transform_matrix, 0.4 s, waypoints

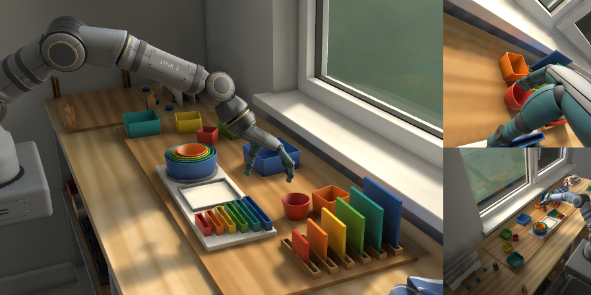R 624 -246 92, 0 -1 -100, 74 -67 1, 81, tips 13 -8 104, 18 87 105, 3 87 105. Base. Camera 123 -1283 651, 33 86 -39, 93 -37 -4
matrix: 0.668 0.744 0.005 0.624 0.744 -0.668 -0.011 -0.246 -0.005 0.011 -1.000 0.092; gripper: 0.081; thumb: 0.013 -0.008 0.104; index: 0.018 0.087 0.105; middle: 0.003 0.087 0.105
base: 0.000 0.000 0.000

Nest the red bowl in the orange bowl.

matrix: 0.707 0.707 0.011 0.656 0.707 -0.707 -0.015 -0.314 -0.003 0.018 -1.000 0.082; index: 0.018 0.086 0.105
